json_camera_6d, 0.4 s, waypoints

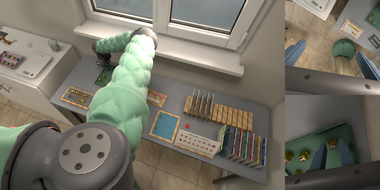R -265 -210 1294, 8 47 88, 50 -79 37, 26. L -701 -379 694, 4 52 85, 100 4 -7, 110. Base. Camera 1783, -4 -52 -85
{"right": {"position": [-0.265, -0.210, 1.294], "rotation": [-0.865, -0.408, 0.292, 0.495, -0.785, 0.372], "gripper": 0.026}, "left": {"position": [-0.701, -0.379, 0.694], "rotation": [0.069, -0.853, 0.517, 0.997, 0.037, -0.073], "gripper": 0.110}, "base": [0.000, 0.000, 0.000]}

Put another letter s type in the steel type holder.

{"right": {"position": [-0.264, -0.205, 1.302], "rotation": [-0.861, -0.411, 0.299, 0.502, -0.780, 0.373], "gripper": 0.026}, "left": {"position": [-0.700, -0.378, 0.694], "rotation": [0.069, -0.854, 0.516, 0.997, 0.037, -0.072], "gripper": 0.110}, "base": [0.000, 0.000, 0.000]}
